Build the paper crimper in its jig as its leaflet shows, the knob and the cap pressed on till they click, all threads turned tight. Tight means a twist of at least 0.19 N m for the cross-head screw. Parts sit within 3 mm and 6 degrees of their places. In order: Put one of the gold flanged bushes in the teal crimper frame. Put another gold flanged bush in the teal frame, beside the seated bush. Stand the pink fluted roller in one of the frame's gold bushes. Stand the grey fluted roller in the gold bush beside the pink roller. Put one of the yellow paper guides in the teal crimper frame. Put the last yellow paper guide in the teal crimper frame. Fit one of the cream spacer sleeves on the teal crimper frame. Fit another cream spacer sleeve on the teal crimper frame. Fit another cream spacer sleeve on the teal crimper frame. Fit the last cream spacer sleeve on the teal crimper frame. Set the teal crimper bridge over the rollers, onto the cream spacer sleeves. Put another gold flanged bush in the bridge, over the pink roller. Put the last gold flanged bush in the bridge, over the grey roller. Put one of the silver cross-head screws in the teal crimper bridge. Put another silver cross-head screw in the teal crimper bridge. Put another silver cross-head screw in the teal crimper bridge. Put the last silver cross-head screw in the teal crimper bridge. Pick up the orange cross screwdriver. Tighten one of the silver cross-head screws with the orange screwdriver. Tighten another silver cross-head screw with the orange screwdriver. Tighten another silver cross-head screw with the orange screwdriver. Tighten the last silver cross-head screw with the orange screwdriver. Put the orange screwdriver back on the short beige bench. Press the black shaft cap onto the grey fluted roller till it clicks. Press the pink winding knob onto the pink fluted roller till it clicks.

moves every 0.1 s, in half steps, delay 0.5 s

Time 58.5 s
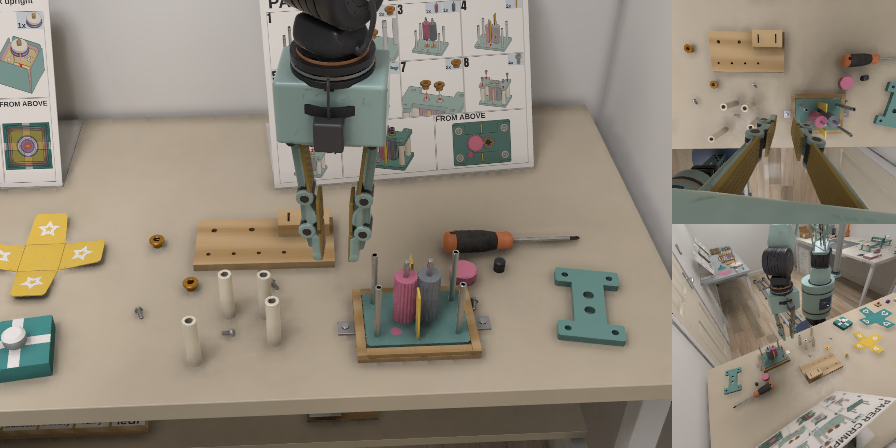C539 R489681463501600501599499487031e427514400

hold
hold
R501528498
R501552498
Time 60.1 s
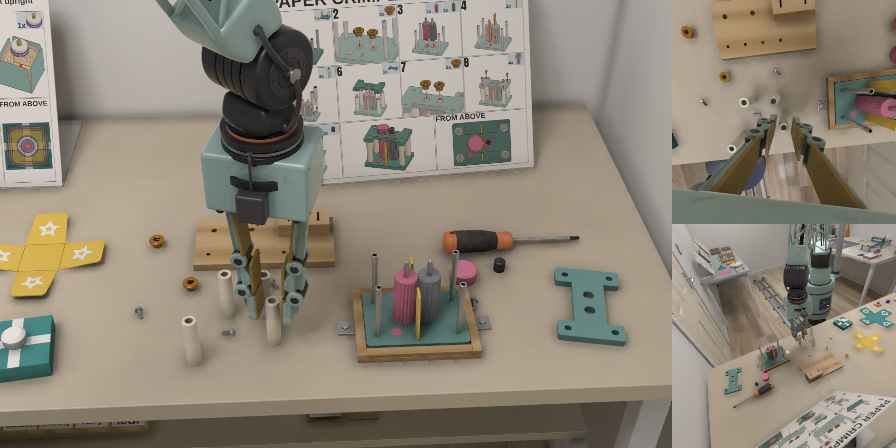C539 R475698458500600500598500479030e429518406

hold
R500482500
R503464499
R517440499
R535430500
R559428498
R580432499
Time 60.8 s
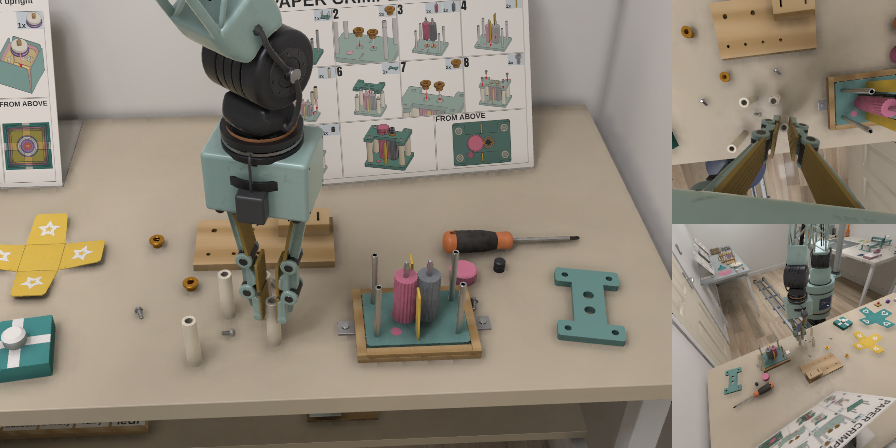C539 R475698458500600500598500479017e428518406

R593438497
R594438495
R594442495
R589450495
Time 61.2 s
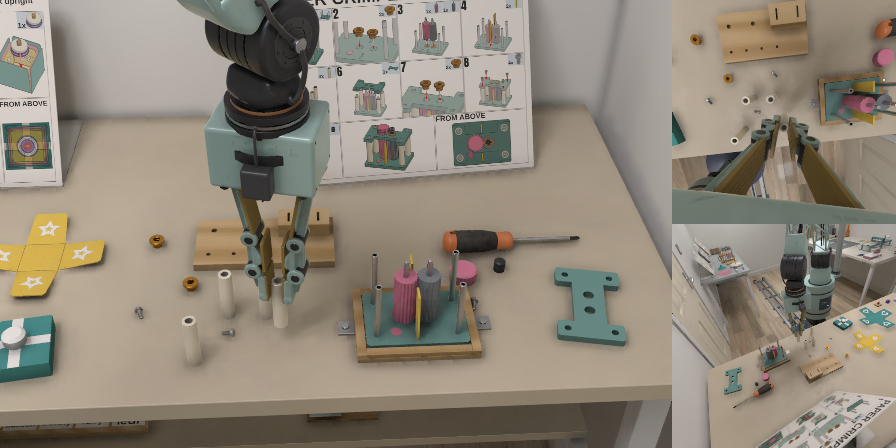C539 R479686458500600500598500479017e426513399

R561484499
R529518499
R506526501500500496500
hold
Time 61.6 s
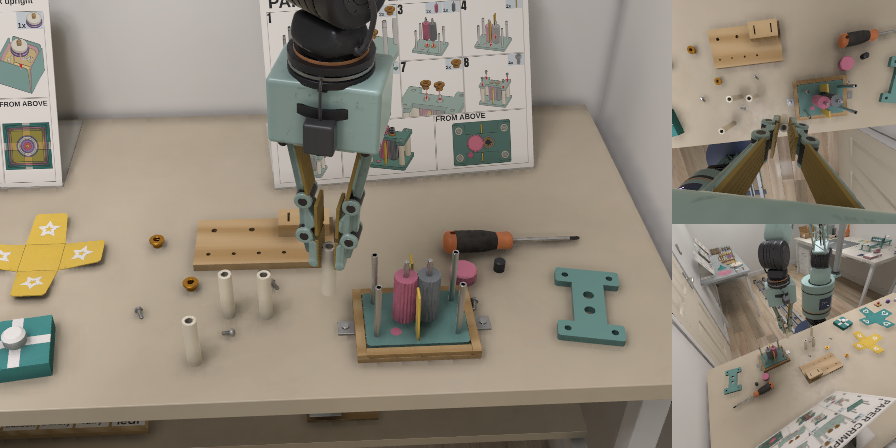C539 R497672457499600500598501479017e432514394

hold
hold
R500510500
R500516500
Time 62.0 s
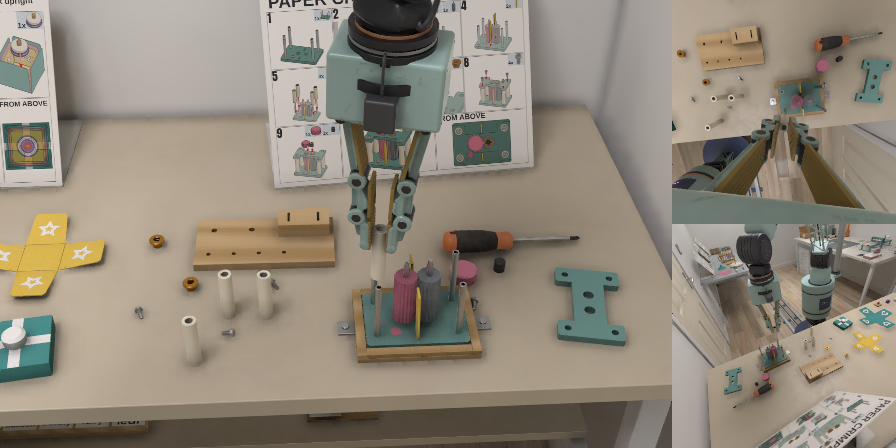C539 R508670457499600499598501479017e436516395

R501518503
R499514502
R500514500
R500514500
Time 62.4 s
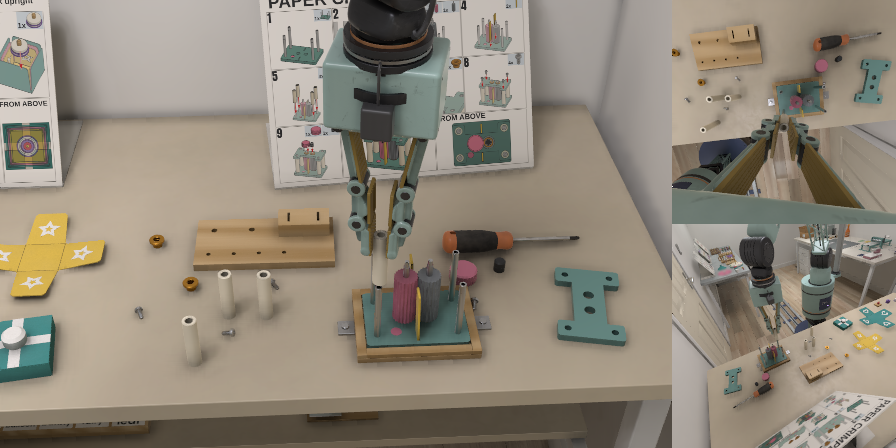C539 R508671457500600500598500479017e436516395

R500508500
hold
R500500500
hold
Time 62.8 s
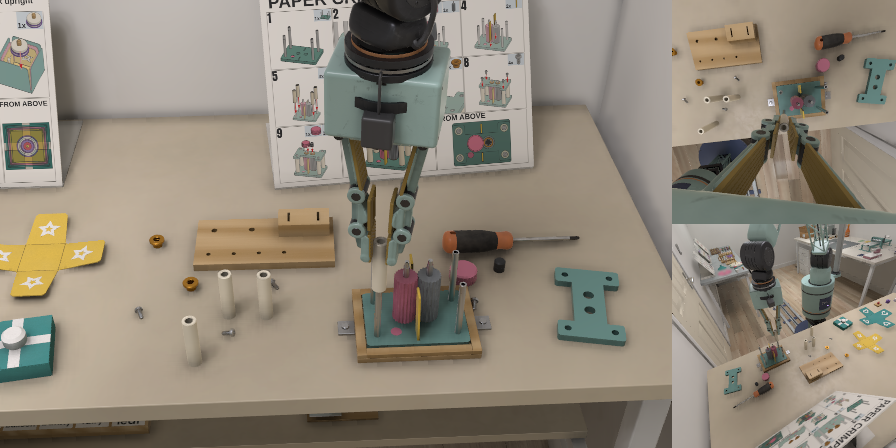C539 R508674457500600500598500479017e437518396

R500502500
R500510500
R500522500
R500538500
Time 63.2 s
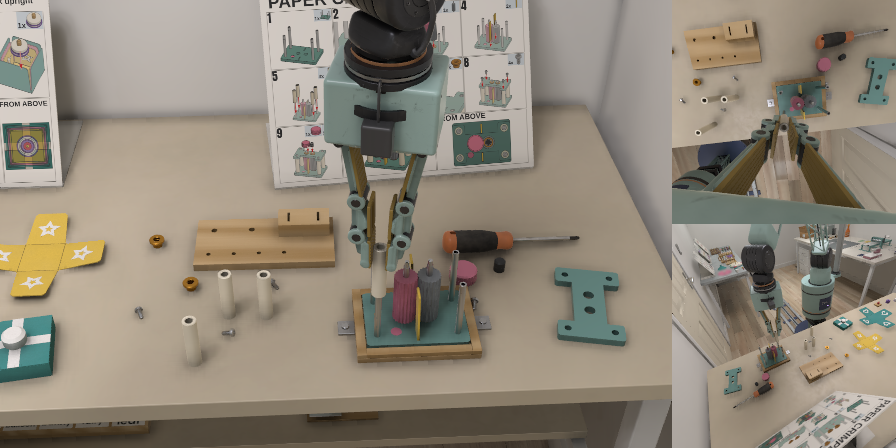C539 R508676457500600500598500479017e438518397

R500546500
R500552500
R500550500
R500546500
R500540500
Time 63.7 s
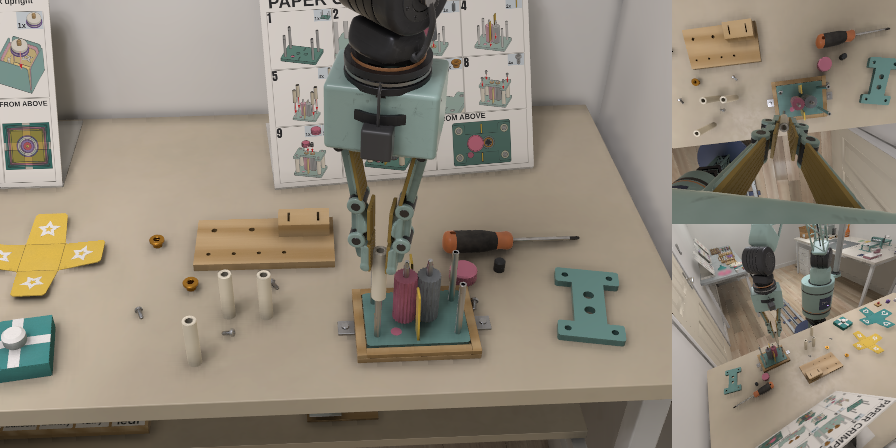C539 R508679457500600500598500479017e439520398

R500526500
R500514500500500500510
R500506500
hold
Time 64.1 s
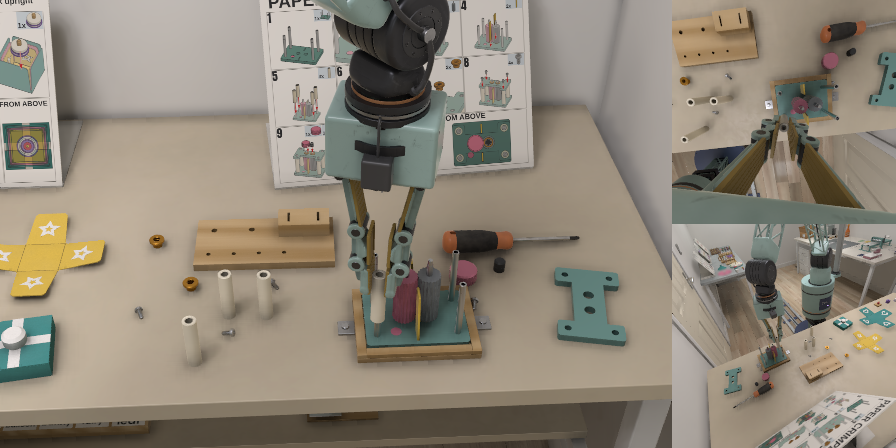C539 R508689457500600500598500479016e443524402

hold
hold
hold
R500480500
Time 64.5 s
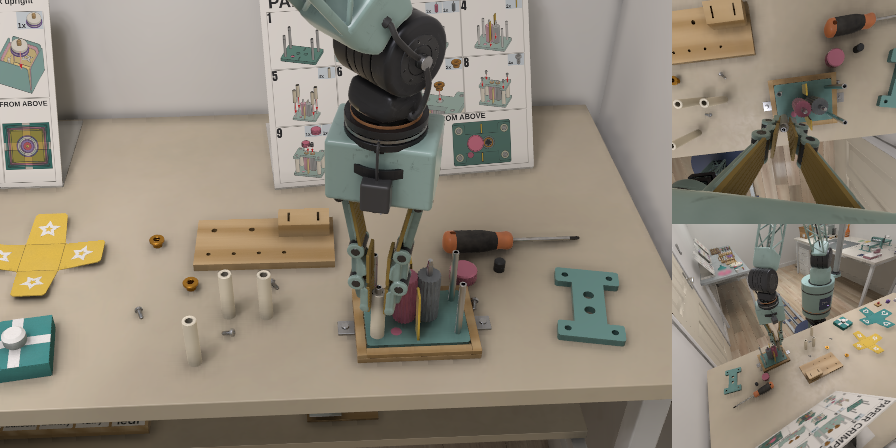C539 R508694457500600500598500479018e445526403

R500458500
R498430499
R492422502500496500505
R461436514500488500500
R428466527500478500500
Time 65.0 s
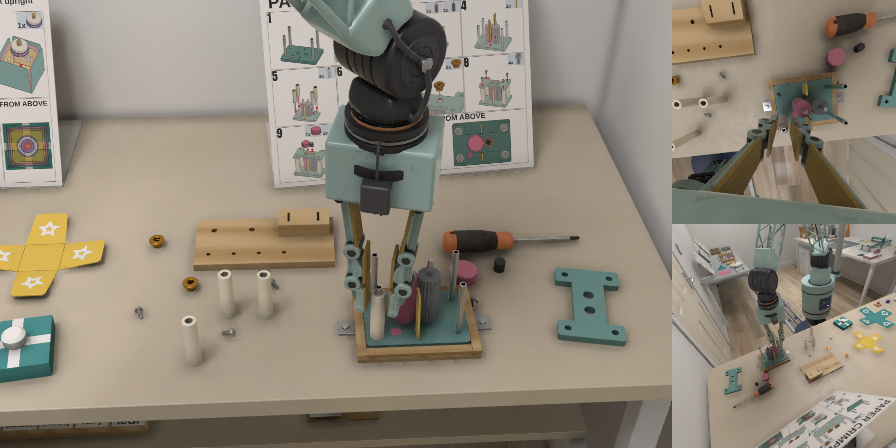C539 R508694457500600500598500479026e445525403

R401502537497470501500
R391520538499468502500
R388532540499466502500
R391532538501468503500
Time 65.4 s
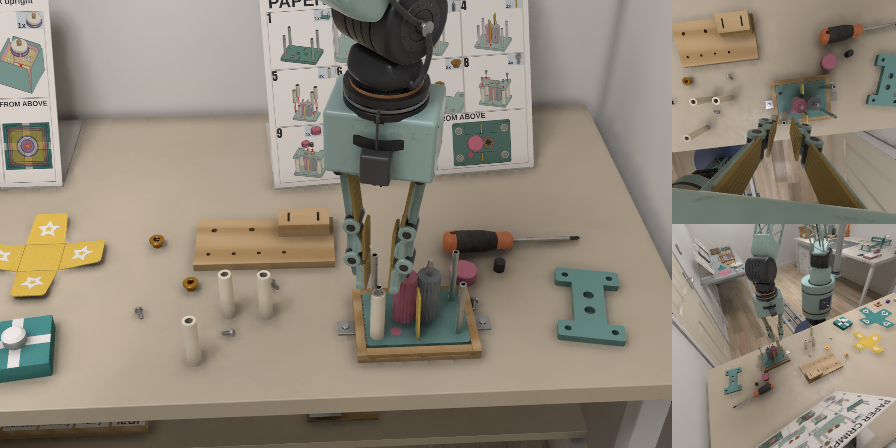C539 R507680457500600500598500481026e437518398

R414530530501474503500
R445528518501484503500
R476516509502492504500
R492508502
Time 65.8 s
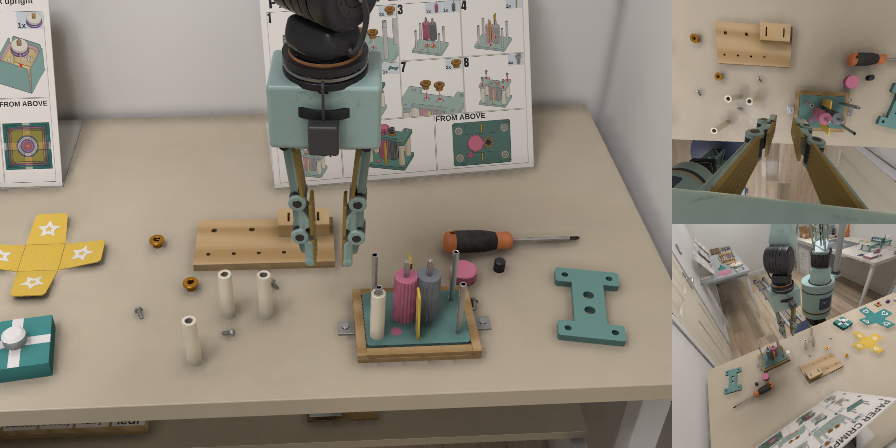C539 R487681464501600500600499501031e426515402

R501500498
hold
R500504500499500502500
R501526498
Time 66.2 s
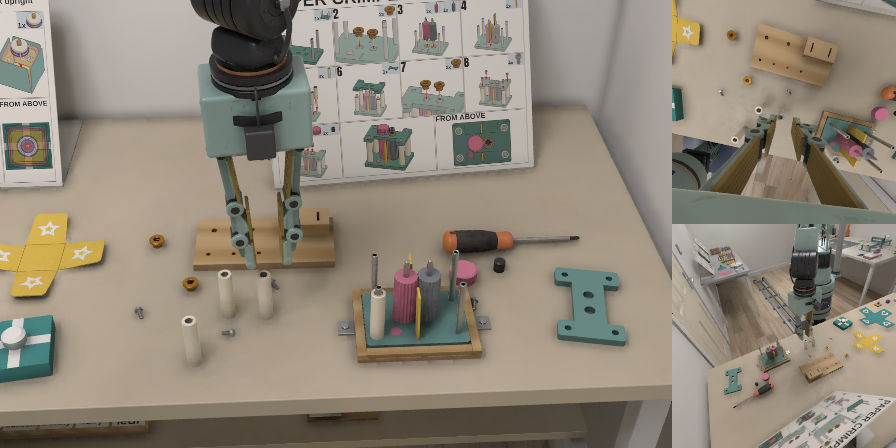C539 R471687470502600499598499518031e421515407

R501550498
R501558498
R500548500
R500526500
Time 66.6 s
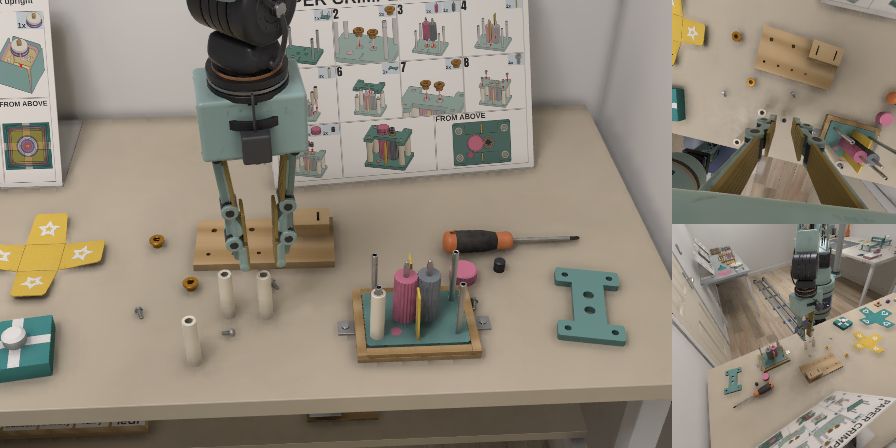C539 R471687470500600500598500518031e422516407

hold
hold
R500498500500500500478
R500500500500500500500
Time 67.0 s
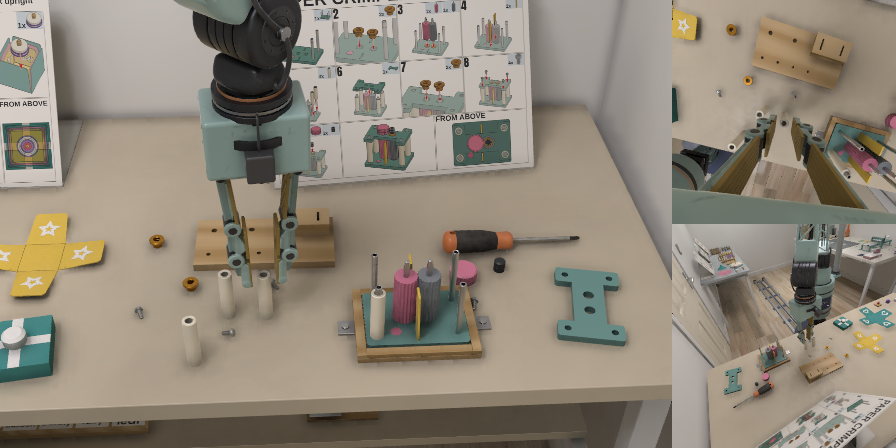C539 R471696470499600499598501518031e426520412

hold
hold
hold
hold
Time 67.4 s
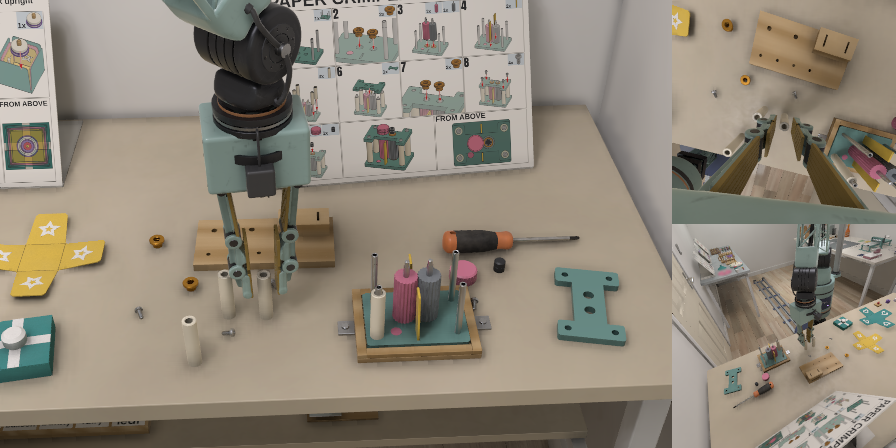C539 R471698470500600500598500518031e426521413

hold
hold
R500482500
R503462502
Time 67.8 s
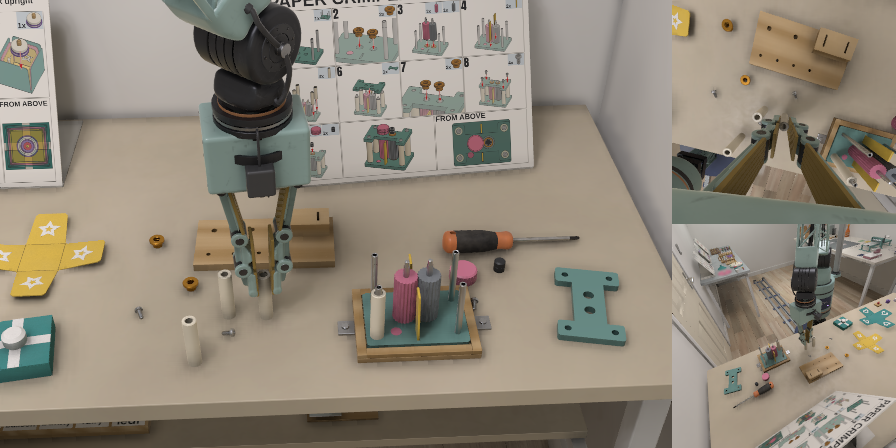C539 R471698470500600500598500518016e426521413

R518440501
R538430502
R563428503
R583434505
R596442506
R599442506
R600442504
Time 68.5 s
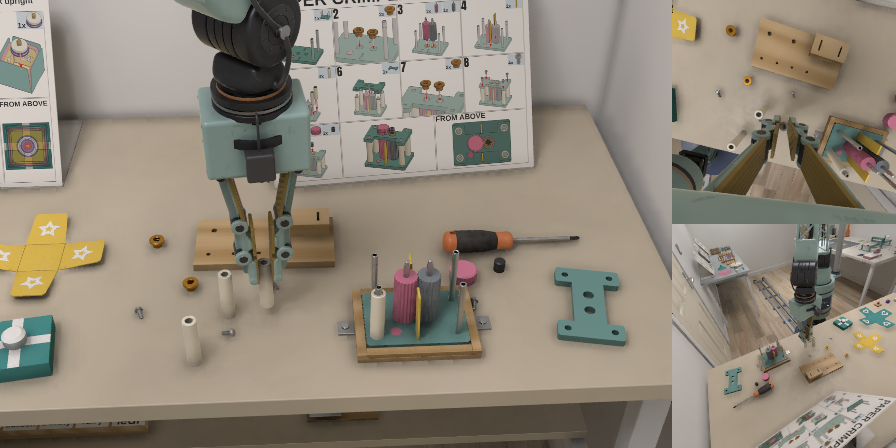C539 R474690470500600500598500518016e424517407

R595452505
R565482504
R536514503
R512524500
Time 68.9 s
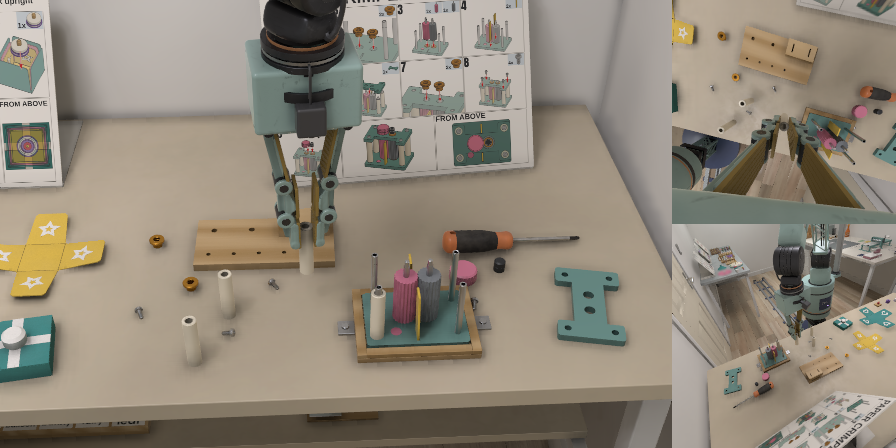C539 R490676471499600500598502518016e430517403

R503512499
hold
hold
R500506500
